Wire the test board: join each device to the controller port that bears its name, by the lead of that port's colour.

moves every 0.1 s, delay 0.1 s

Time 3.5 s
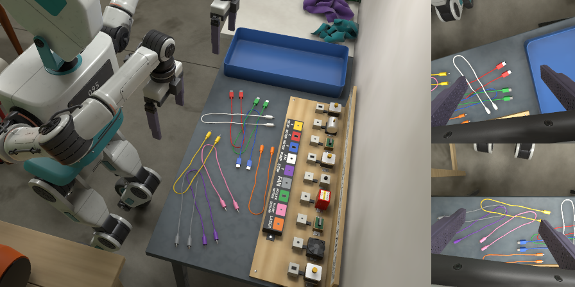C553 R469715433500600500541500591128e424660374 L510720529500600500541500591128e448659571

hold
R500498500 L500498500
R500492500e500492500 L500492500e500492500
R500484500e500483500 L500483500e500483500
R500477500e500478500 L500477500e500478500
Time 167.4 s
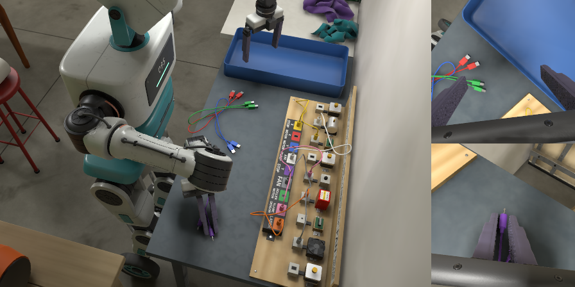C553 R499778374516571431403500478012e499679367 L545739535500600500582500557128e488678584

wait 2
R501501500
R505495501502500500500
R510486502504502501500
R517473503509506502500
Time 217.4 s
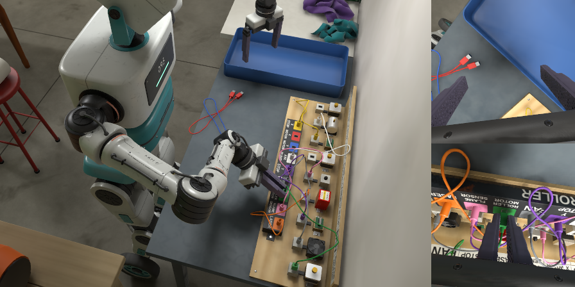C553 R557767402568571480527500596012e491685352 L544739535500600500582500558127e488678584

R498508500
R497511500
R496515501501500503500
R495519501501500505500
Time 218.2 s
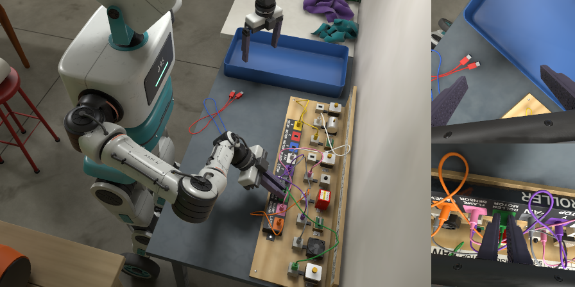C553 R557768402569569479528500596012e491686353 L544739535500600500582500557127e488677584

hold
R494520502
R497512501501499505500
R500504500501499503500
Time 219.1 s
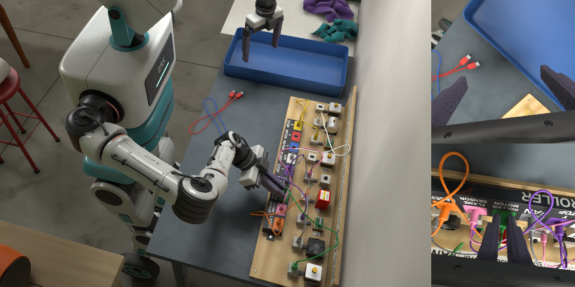C553 R557768402568571480528500596012e491685352 L544739535500600500582500558127e488678584

hold
hold
hold
R499499500 L500501499500499500460
R495493501 L498503494500496501460
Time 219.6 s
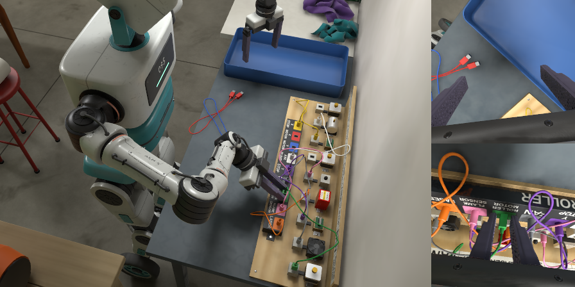C553 R557769402568571480528500596024e491686352 L544739535500600500582500558127e488678584

R492483502500499500500 L496506487502491502460
R490466503500497501500e495476491 L493510477504480504500
R488452500500494501506e488464484 L490514468505470506500
R482453485500489502500e468463465 L489516464505463508460
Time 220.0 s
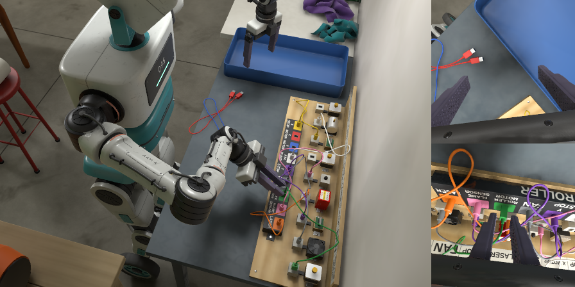C553 R554760403568571482526500597024e490680350 L543741529496600503571500571108e493676582

R474461469500483503500e442468447 L489516464505458510460
R467474459500480503500e423474444 L489514466504457511460
R463488455500479503500e410487451 L490513469502459510460
R467494461500481503500 L492511475500464509460
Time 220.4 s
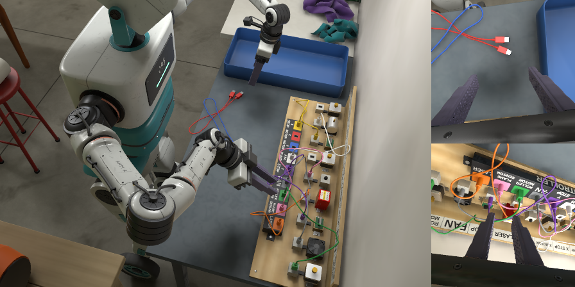C553 R543743391568573498502501600030e466666330 L538748513479598504517500599084e508676572

R473496469500484503500 L494508480498470507469
R477497472499485503500 L495507483498474506500
R478497471499486502500 L495507484498475506500
R477497471499486502500 L495507483497475506500
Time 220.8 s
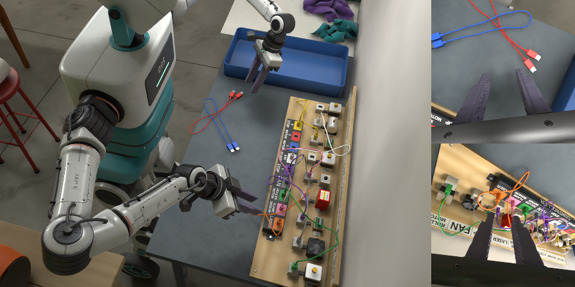C553 R529740376563576516476500597030e432668319 L534753504468594490469500595035e511678570

R477497471499485502500 L494507483496475506500
R477496472498484502500 L495506483495475505500e491501508
R482497480498488502500 L497505488497482503500e492502507
Re493506502 L498502495499492501500e496510505
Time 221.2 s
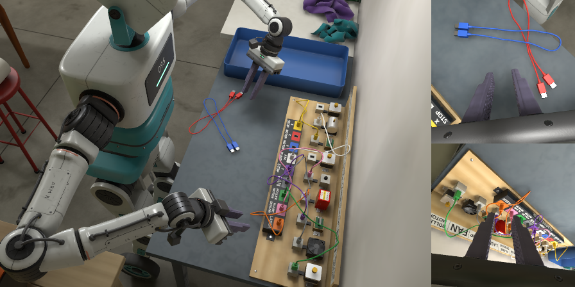C553 R519738363557577528455500589030e410680320 L532756496467590472435500576031e508680572

R499501498500499501500 L500501499e496516502
Le498515500
Le498514500
Le498513500
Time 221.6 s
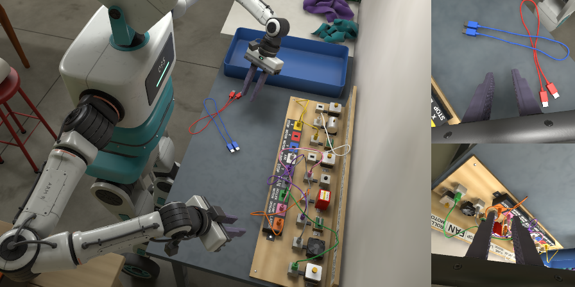C553 R517738361554578531451500587030e408682321 L532756495468590469430500571031e506685573

Le497516500
Le497517499
Le498515498
Le498515498
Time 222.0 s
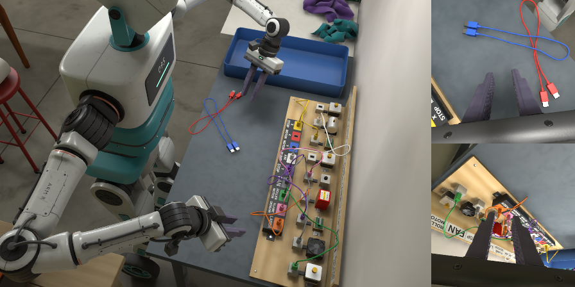C553 R517738361554578531451500587030e408682321 L532756495468590469430500571031e505692573

Le497519497
Le497519496
Le497520495
Le497521494
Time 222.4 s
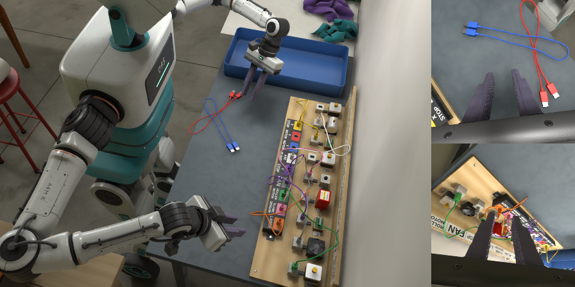C553 R517738361554578531451500587030e408682321 L532756495469590469430500571031e503702571

L500500500e497521493
Le497523491
Le497525489
Le497526487
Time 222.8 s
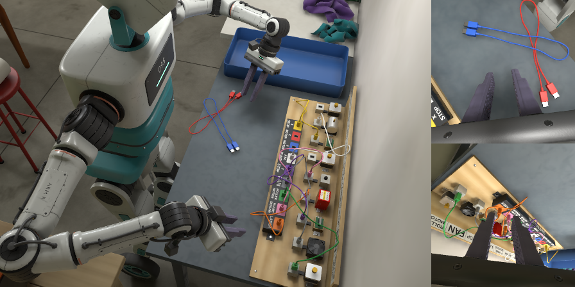C553 R517738361554578531451500587030e408682321 L532756495469590469430500571031e502710569

R497499497499498500540 L499501498499498501500e495523488
R484497480499490501540e486505504 L496505488496483503500e485508505
R470495462498482502540e479510507 L493509477494468505500e474499519
R460491453498479503540e481512507 L490511471491460505500e463499523
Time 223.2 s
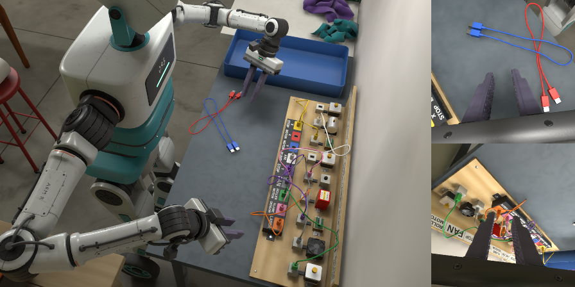C553 R514738358552579533445501584030e405683321 L531757492470588463422500563031e498718567

R458486450498478502540 L490512467489457504500e454501523
R460484452499481502540 L489514464489457502500e451506517
R464483456499486502540 L488515462489458500500e447522503
R471486465499492501527 L488514461490463498500e447537486
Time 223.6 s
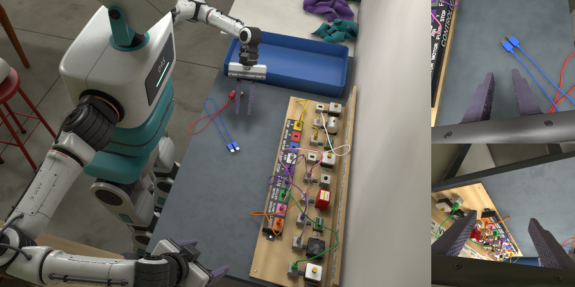C553 R495731334536581546421500561111e399688324 L526764476502578438400500496031e474723575

R481490477499497501500 L488513460491469498500e451546469
R490495487 L490510466494480498500e461542463
L493507477498492499500e475531466
L497505487e488518478
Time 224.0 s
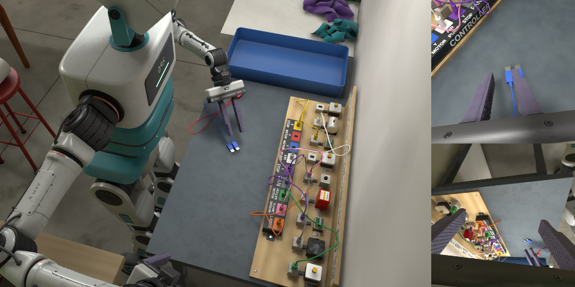C553 R487727325533582547418500557127e398688324 L521769460529570435409500458031e456740561

L499503495
hold
hold
hold
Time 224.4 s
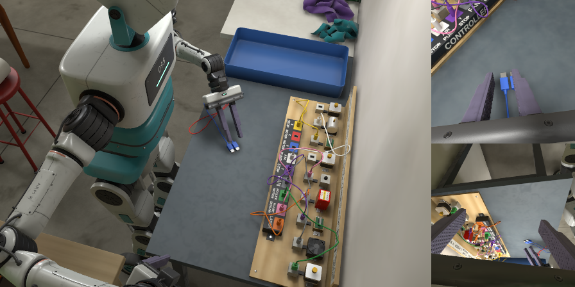C553 R487728325533582547418500557127e398688324 L520770458529571436409500458031e456742558

hold
L499502504500499500482e493499501
L497505509e485498502
L495510513e476496502
L494515514e472495500
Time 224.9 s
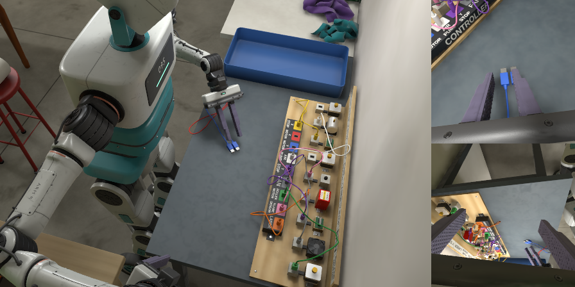C553 R487728325533582547418500557127e398688324 L519771461530571436410500457031e452741559

L496515510500499500500e478499497
L499512504e486503494
L500508500e491504491
L500505500e493503492
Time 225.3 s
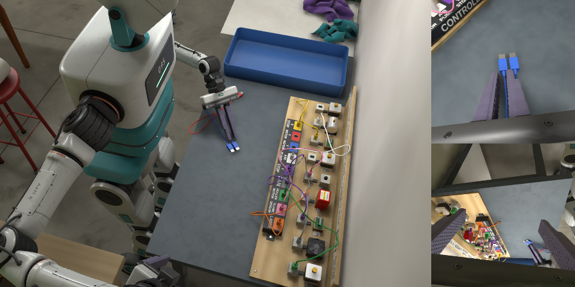C553 R487728325533582547418500557127e398688324 L518777464530570436410500457013e443741558

Le496502495
hold
hold
L500500500500500500487
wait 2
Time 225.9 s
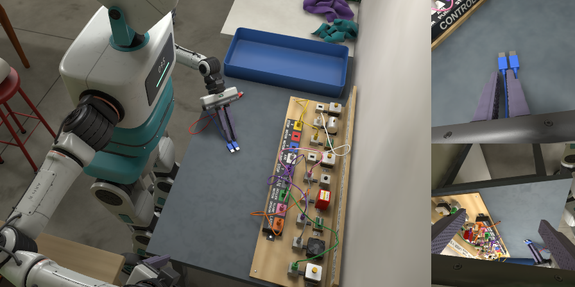C553 R487728325533582547418500557127e398688324 L518778464530571436410500457013e441741556

hold
L500499500
L501495500e500502497
L503492500e500505493
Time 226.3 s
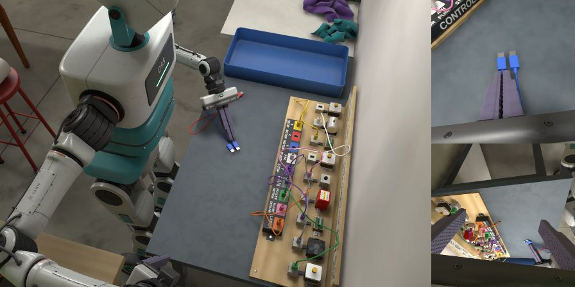C553 R487728325533582547418500557127e398688324 L518778464530571436410500457002e441741556

L512493502e505508490
L519497504e512508492
L515504503
L507508502500500500514
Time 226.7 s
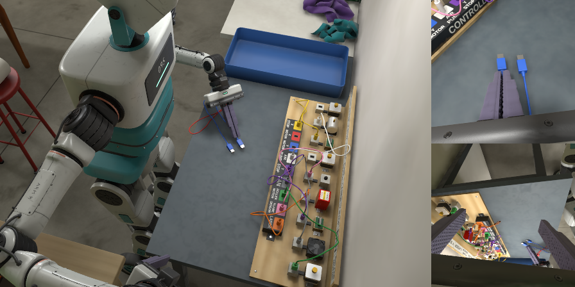C553 R487728325533582547418500557127e398688324 L523775465530571436410499457002e444744552

L502505501
hold
hold
hold
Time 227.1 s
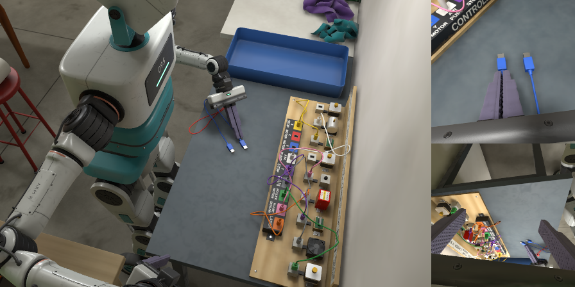C553 R487728325533582547418500557127e398688324 L525777465530571436410499457002e445745552

hold
L500499499500500500515
L501491497
L503484493
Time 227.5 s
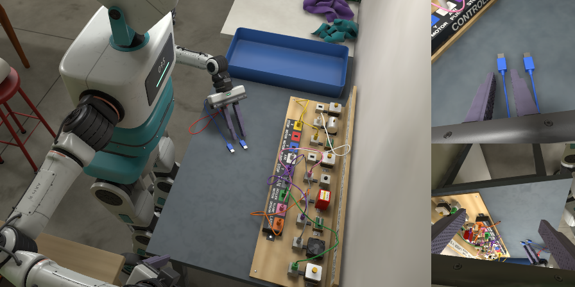C553 R487728325533582547418500557127e398688324 L525777465530571436410499457031e445745552

L505487488
L506492484e512512481
L505496489e506509483
Le501503493
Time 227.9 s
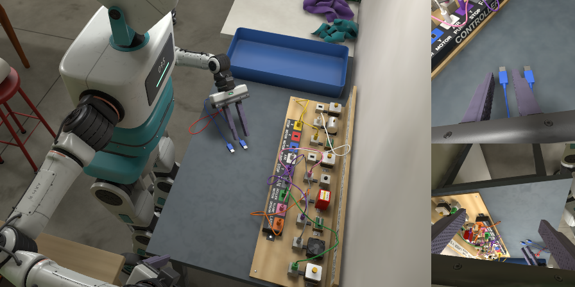C553 R487728325533582547418500557127e398688324 L527772460530571436410499457031e450748547

hold
hold
L500505500500499499497
L501511500
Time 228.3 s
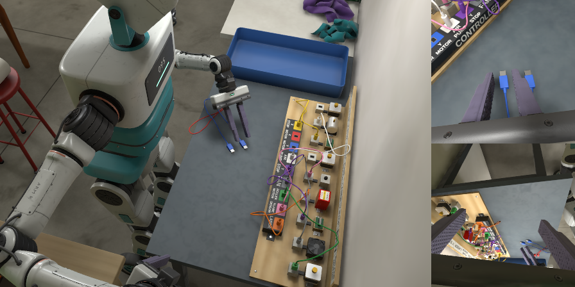C553 R487728325533582547418500557127e398688324 L527771460530571436410499457031e450749545

L500514500
L500515500
L500511500
L500505500
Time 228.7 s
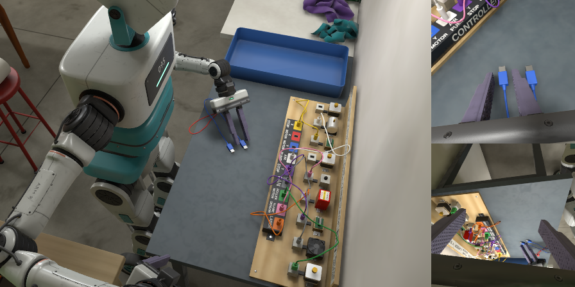C553 R487728325533582547418500557127e398688324 L527777459531570436410500456031e447749545

L500502500
L501502501501499500471
hold
hold
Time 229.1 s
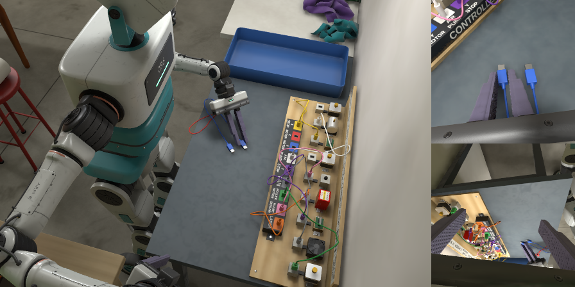C553 R487728325533582547418500557127e398688324 L527778459531570436410500456015e446749545

hold
L501501500
L502494501501500500500
L503484501502501501500
L503467501506503503500
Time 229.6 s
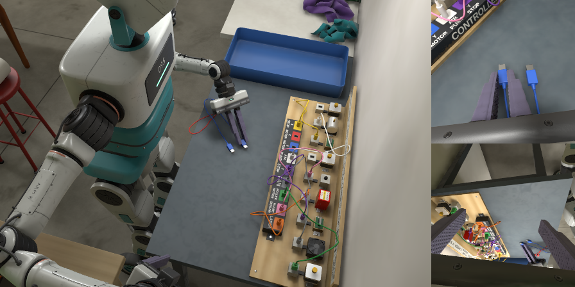C553 R487728325533582547418500557127e398688324 L528776460531571437410500456015e447749544

L505454501510505505500
L509452504513507506500
L512453506515508506500
L520460511517509506500
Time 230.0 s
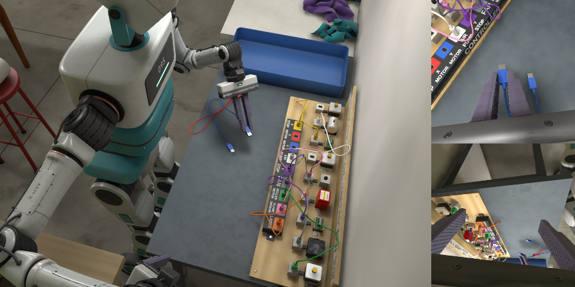C553 R487728325533582547418500557127e398688324 L531757461521582447407501463015e471751539

L531472517519510507500e587455498
L541481522521511507500e580435518
L548488527524512506500e566427517
L551493527525512504500e553426505
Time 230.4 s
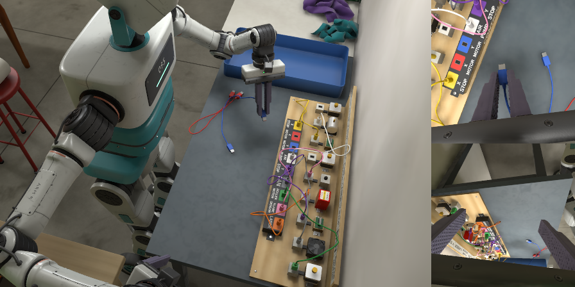C553 R487727325533582547418500557127e398688324 L548746471504598479402500482015e516724538

L553495527527513502500e542430493
L556495528529514501500e535434478
L559496529530514500500e527444465
L560498529530515498500e519453458
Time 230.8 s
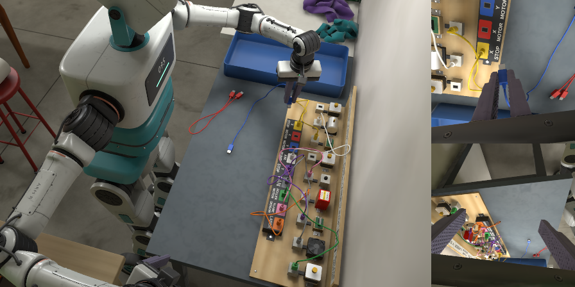C553 R487728325533582547418500557127e398688324 L570744482499599517400499499015e530701533

L561500530530516496500e512460455
L561503530529515494500e506475452
L550520524525513493500
L534541514520512494500
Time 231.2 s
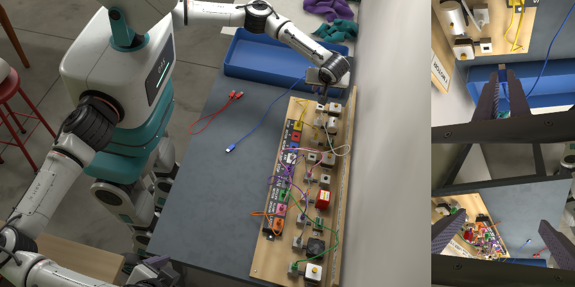C553 R487728325533582547418500557127e398689324 L595745496510582557402499518015e536684513

L517546505513509496500
L506538499
L501525497501503499500
L499514497
